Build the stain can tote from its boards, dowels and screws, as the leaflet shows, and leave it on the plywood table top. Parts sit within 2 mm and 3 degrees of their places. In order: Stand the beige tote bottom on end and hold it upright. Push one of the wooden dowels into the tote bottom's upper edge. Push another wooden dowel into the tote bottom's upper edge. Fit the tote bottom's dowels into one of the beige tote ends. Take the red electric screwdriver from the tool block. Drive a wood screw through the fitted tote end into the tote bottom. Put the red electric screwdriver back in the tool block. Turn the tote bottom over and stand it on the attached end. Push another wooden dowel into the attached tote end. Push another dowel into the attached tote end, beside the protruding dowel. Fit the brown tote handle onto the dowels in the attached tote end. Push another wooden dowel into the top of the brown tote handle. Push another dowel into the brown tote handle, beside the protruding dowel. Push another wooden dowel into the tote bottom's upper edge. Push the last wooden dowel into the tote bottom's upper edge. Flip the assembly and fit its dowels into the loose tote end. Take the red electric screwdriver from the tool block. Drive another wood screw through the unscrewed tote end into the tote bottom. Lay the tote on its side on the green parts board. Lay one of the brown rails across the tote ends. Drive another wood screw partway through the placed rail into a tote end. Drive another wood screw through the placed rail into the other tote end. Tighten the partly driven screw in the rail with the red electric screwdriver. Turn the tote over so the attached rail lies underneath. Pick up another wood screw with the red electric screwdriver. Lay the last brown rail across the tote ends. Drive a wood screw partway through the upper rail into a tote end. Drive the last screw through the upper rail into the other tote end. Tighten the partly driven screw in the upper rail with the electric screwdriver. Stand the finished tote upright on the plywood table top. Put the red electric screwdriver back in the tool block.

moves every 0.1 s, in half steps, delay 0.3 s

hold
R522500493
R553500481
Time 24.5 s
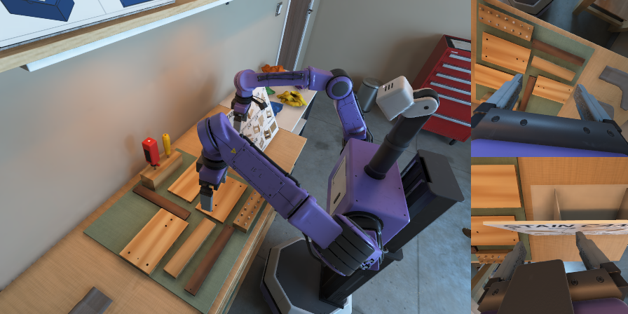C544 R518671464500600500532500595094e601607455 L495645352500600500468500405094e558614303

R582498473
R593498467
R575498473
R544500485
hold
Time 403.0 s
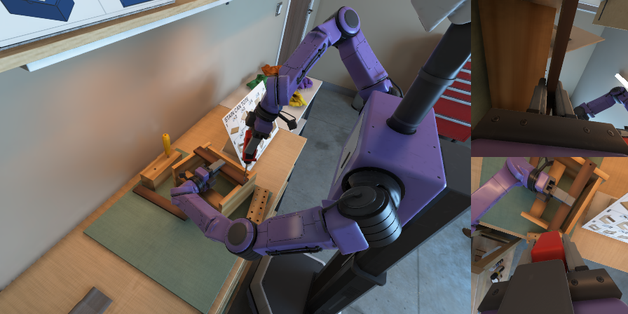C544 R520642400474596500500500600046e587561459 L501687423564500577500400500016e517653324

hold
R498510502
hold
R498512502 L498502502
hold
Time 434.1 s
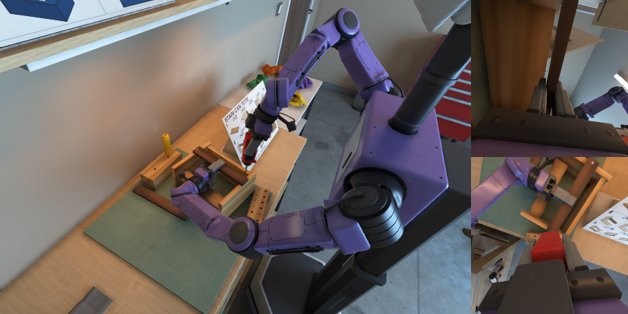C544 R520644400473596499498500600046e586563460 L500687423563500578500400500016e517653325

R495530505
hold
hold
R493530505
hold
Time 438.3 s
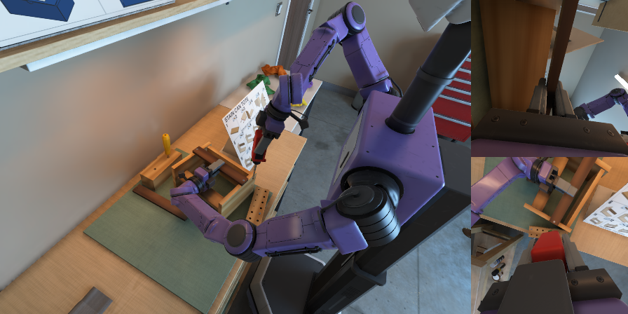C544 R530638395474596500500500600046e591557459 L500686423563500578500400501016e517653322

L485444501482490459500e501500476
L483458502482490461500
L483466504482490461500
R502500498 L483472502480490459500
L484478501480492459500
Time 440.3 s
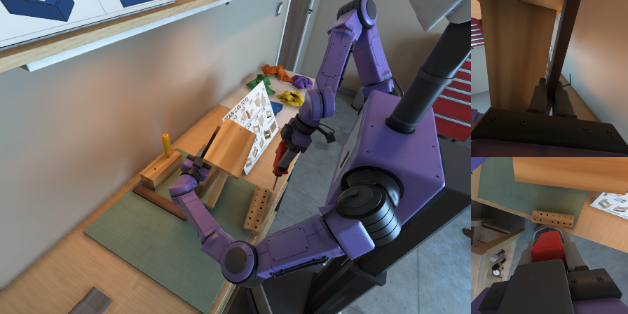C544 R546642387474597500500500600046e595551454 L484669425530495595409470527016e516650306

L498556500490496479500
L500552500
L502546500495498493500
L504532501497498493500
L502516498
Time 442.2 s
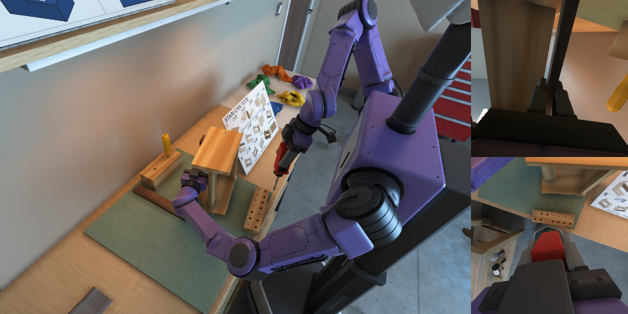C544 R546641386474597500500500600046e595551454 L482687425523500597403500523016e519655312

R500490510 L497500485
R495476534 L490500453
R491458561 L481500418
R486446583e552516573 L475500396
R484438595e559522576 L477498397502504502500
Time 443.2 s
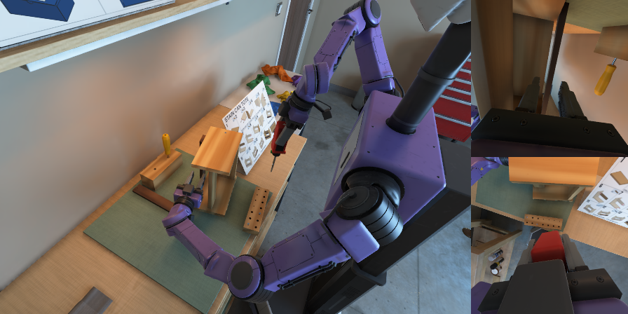C544 R543630403474597499500501600046e606555469 L478688405525501597403498525036e519653299

R483438597e542522532 L504480454499542524500
R486444585 L510480455499542524500
R488458565 L512478455498542526500
R492474537 L514478456496542526500
R497488516 L514476456497542524500
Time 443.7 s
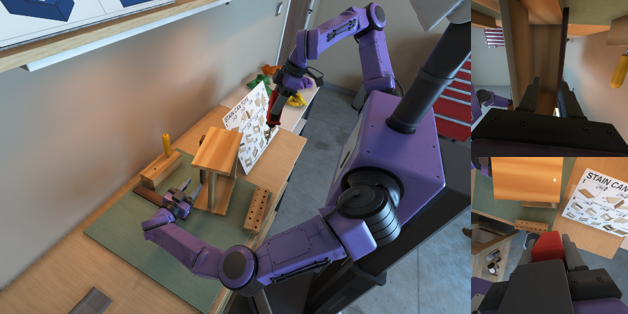C544 R539617425474597499500501600046e618561479 L476684393548507587414484549036e513645302

L516476456497544524500
L520476457497544524500
L521476460496544526500
L523476460496542526500
L525476460497542524500
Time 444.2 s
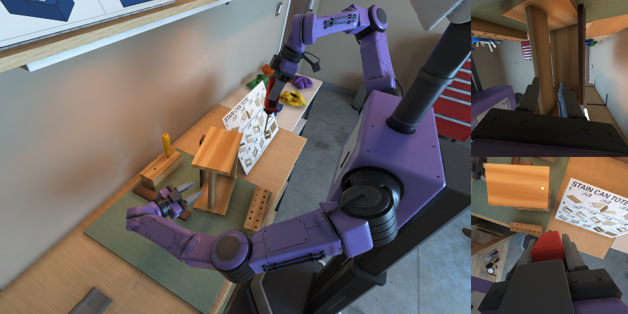C544 R537611434474597500500500600046e621562481 L479680384570520569437471572036e508638306

L525476460495542523500
L527476461495542523500
L528476463494542525500
L530476466496542526500
L530476466496542526500
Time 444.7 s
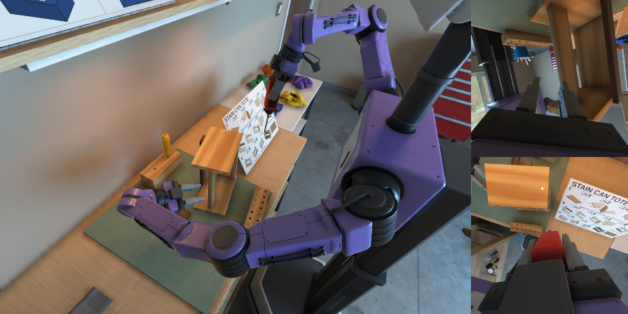C544 R537611434474597500500500600046e621562481 L484675375582535545468464588036e505629306

L532476468495542523500
L532476468495542523500
L533476472495544523500
L533478472494542525500
L534478477494542525500
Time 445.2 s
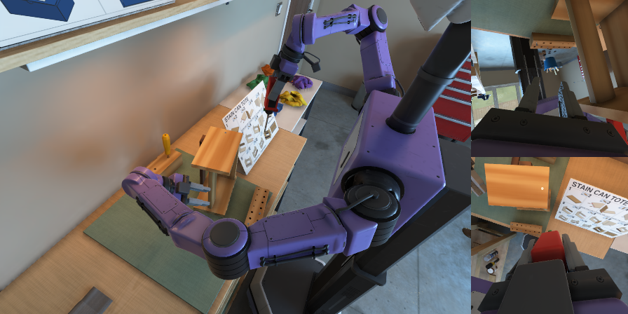C544 R537611434474597500500500600046e621562481 L490670367584552518502465594036e503620302

L534478477495542523500
L535478481497542524500
L536480483495542521500
L536482485495542523500
L536482487495542521500
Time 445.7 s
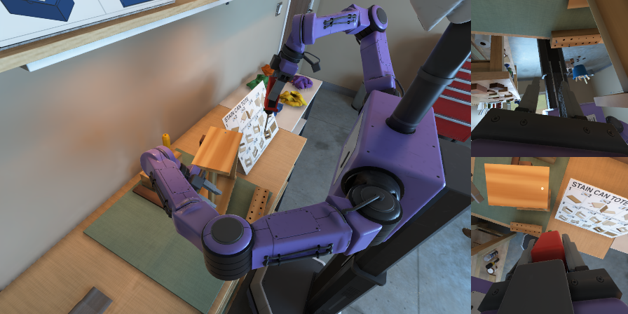C544 R537611434474597500500500600046e621562481 L497665362574567491537472589036e503612299

L537484492495542521500
L536484494495542521500
L537486498495542521500e497478516
L536488502495542521500
L536490506495542521500
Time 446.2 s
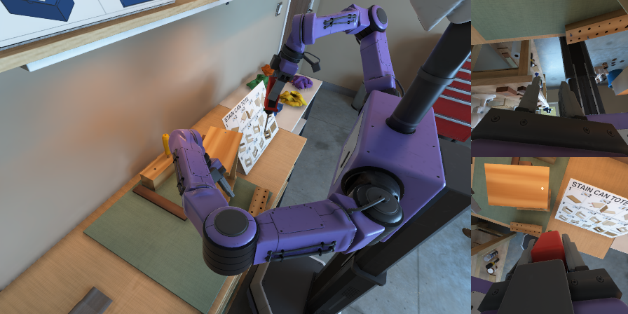C544 R537611434474597500500500600046e621562481 L505662359555577468567483573036e503604299

L535492510495542521500
L534494512496542520500
L533496515494542519500
L533500519494542519500
L531500525494542519500
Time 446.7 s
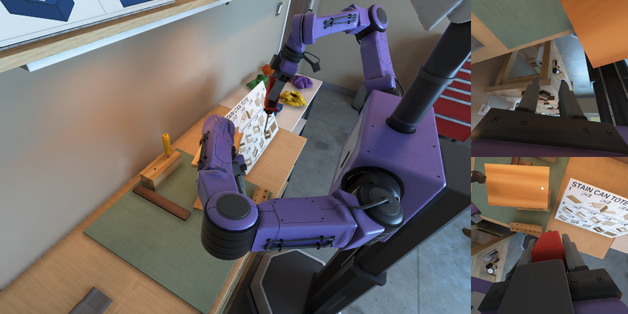C544 R537611434474597500500500600046e621562481 L513659359528583451588499548036e502599303

L531504529492542517500
L528506533492542517500
L525508536490542516500
L523510538490542518500
L520512541490542518500
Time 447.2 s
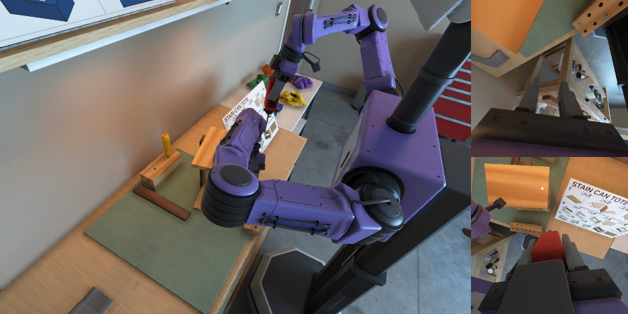C544 R537611434474597500500500600046e621562481 L520659364499582443597514518036e502593316

L519514545490542516500
L516516549488542516500
L514516550486542515500
L510518549486542517500
L507518551486542517500
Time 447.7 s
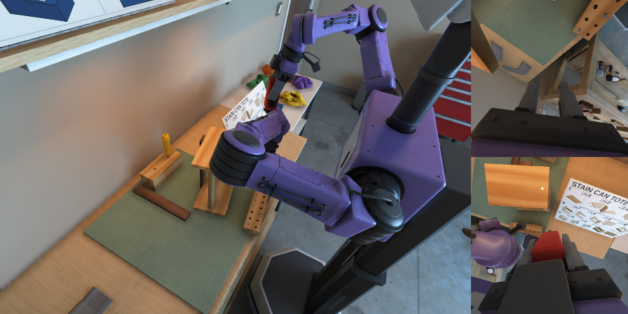C544 R537611434474597500500500600046e621562481 L524662372470575441595527485036e506589335

L505520552486542517500
L503520554484540517500
L502520556482540517500
L500520555482540517500
L498520557482540517500
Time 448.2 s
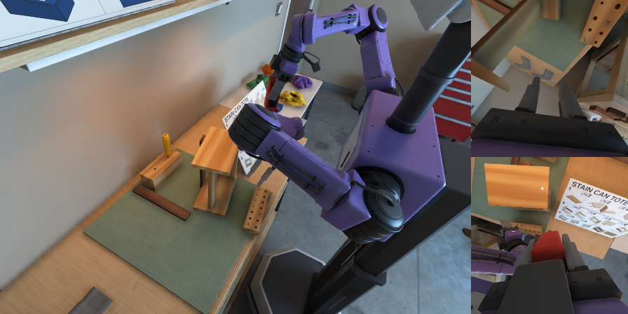C544 R537611434474597500500500600046e621562481 L526665383443563447581534453036e516586355

L498516549484534515500
L498510530
hold
hold
hold
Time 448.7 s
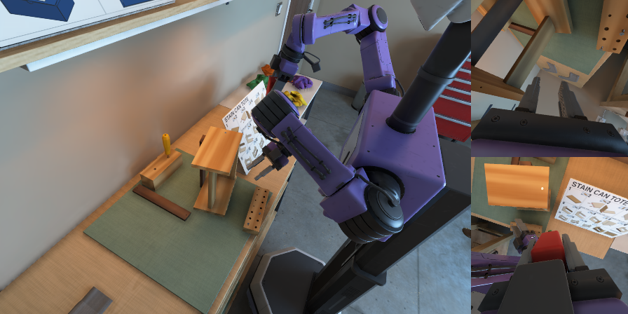C544 R537611434474597500500500600046e621562481 L526670395422548459560535428036e529587370

hold
hold
hold
L502500500500502500500
L501504506500506498500e493508496
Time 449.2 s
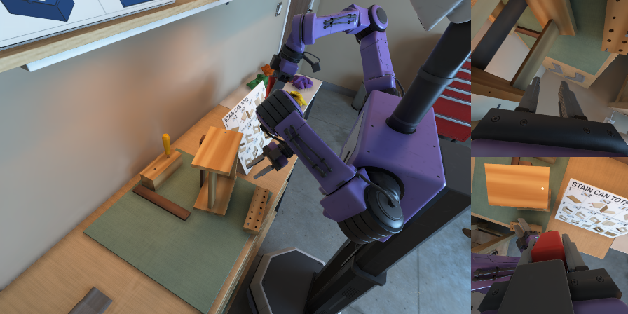C544 R537611434474597500500500600046e621562481 L526670397420546462556535425036e531587371

L500510518501512496500e488520497
L501516531499520494500e484530497
L502520546499526494500e484536499
L504524556498534491500e484544499
L506526567500538492500e479556495
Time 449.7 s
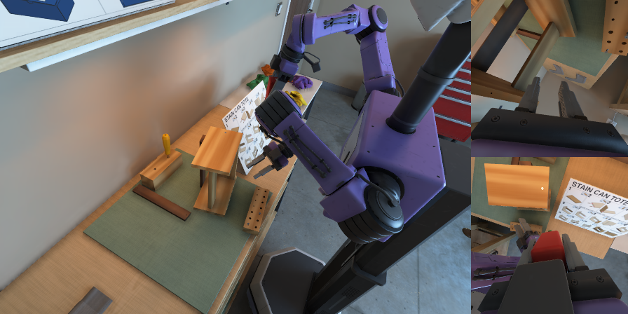C544 R537611434474597500500500600046e621562481 L526671398420547464554534423036e530588371

L508528575500544492500e473566490
L509526580501546494500e476574489
R500498498e500504500 L510524584502548498500e479582485
Re498500500 L510520584503548503500e481590482
L509516582503546507500e484596478
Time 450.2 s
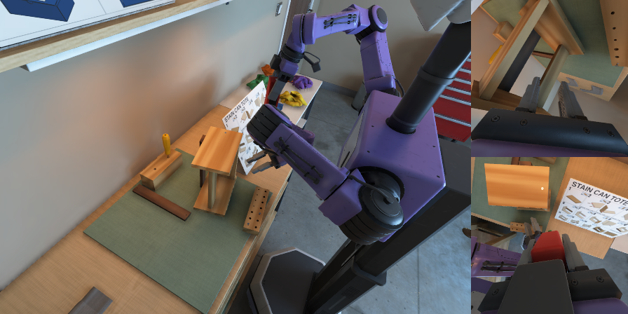C544 R537611434474597500500500600046e621562481 L527676411416552484536531412036e526599370

L505512573501544513500e489602473
L501506564502538519500e495606468
L495502552501534525500e501604466
L492498539500528529500e508604463
L489498524497520534500e515600460
